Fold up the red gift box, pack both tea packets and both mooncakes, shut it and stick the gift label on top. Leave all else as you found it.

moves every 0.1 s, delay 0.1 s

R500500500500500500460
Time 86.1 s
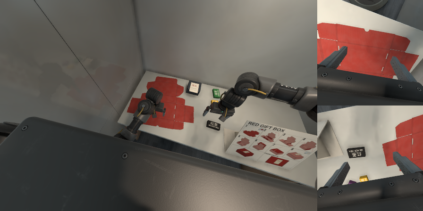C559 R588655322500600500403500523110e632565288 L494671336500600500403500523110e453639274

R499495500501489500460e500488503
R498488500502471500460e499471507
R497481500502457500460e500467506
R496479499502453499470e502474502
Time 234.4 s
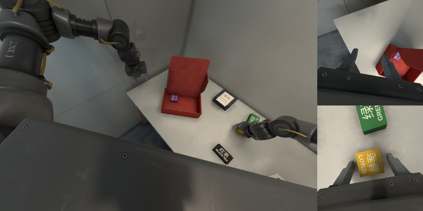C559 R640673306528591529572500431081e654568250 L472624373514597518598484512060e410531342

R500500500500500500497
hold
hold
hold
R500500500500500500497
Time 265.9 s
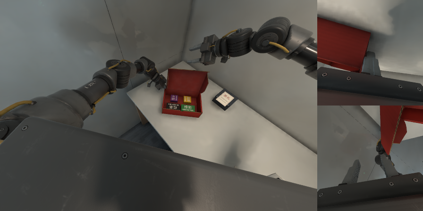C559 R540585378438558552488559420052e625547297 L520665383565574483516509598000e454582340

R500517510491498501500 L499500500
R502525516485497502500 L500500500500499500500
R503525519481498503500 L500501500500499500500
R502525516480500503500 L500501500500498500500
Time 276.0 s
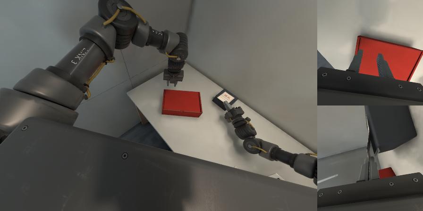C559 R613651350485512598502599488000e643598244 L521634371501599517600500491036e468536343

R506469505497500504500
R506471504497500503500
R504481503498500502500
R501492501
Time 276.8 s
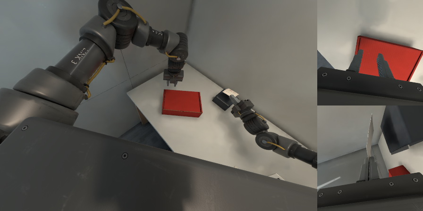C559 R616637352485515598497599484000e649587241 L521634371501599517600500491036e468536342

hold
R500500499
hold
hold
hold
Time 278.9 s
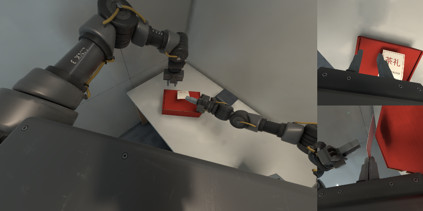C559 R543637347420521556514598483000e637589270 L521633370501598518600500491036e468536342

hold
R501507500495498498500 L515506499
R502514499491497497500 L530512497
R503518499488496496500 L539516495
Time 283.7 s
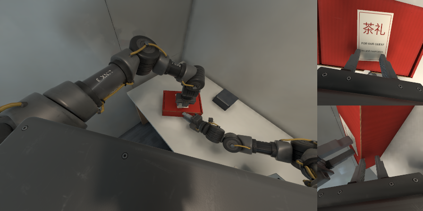C559 R543658327443543569528590467032e635601260 L539653344502598518600500490056e485557335

R526471490500500500540 L482461507500499500527
R528470494500499500536 L477463509500500500500
R527471496 L477466510e478466509
R528471496 L477465511e479459506
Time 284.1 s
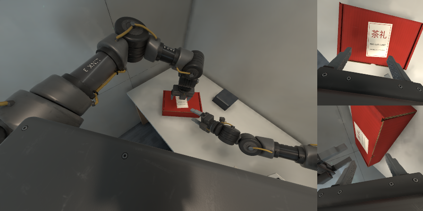C559 R553647324443544569528590467081e644591253 L532637347502598518600500491090e477547340

R526474495 L479467509e480464504
R518482496 L486478505
R506493498 L494492501
hold
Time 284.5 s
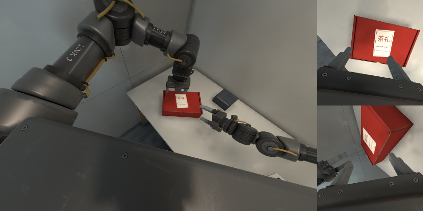C559 R562638322443544569528590467090e651580247 L525626350502598518600500491090e469533342

hold
hold
hold
hold
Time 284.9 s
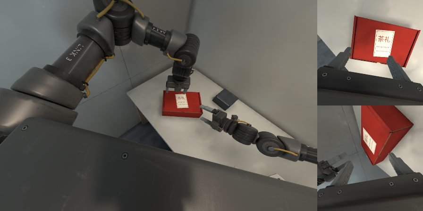C559 R562638322443544569528590467090e652579246 L525626350502598518600500491090e469533342

L500500499
hold
hold
hold
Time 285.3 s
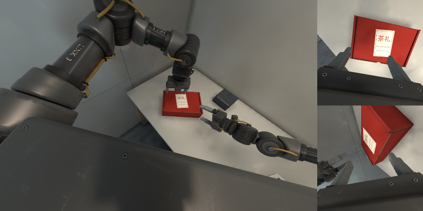C559 R562638322443544569528590467090e652579246 L525626350502598518600500491090e469533342

R507485499e506486495
R514471499e511474489
R519462499e513468484
R517465498
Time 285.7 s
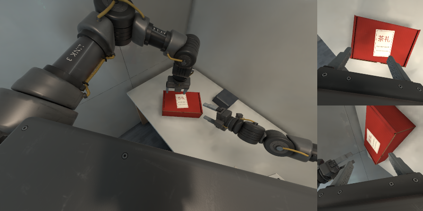C559 R566631322443544569528590467090e654575244 L525627350502598518600500491090e469533342

R511477499
L500499500
R500499500
hold
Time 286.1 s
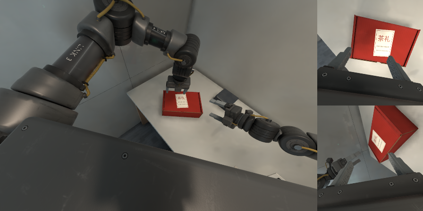C559 R569622322443544569528590467090e657567240 L525626350502598518600500491090e469533342

hold
hold
hold
hold
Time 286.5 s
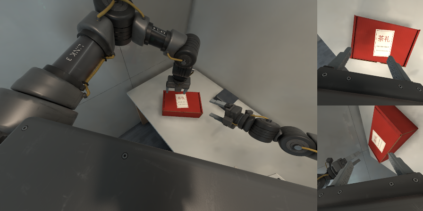C559 R569622321443544569528590467090e657567239 L525626350502598518600500491090e469533342

hold
hold
hold
hold
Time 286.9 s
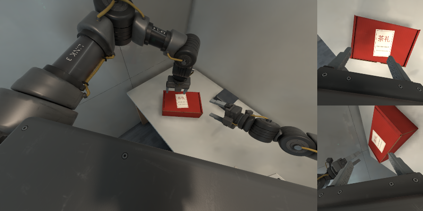C559 R569623321443544569528590467090e657567239 L525626350502598518600500491090e469533342

done
